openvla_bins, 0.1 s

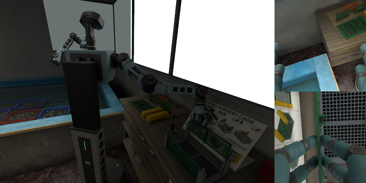R 397 212 768, 10 99 10, -94 13 -32, 0, tips 18 -9 130, 19 6 131, -19 7 131, -19 -7 131. L -498 -453 1373, 76 51 39, 11 50 -86, 112, tips 19 66 131, 19 -66 131, -19 -66 131, -19 66 131. Base. Camera 641, 2 -94 -34

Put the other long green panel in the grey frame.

128 129 128 128 128 128 0 128 128 128 128 128 128 128 128 128 128 128 128 128 128 128 128 128 128 255 128 128 128 128 128 128 128 128 128 128 128 128 128 128 128
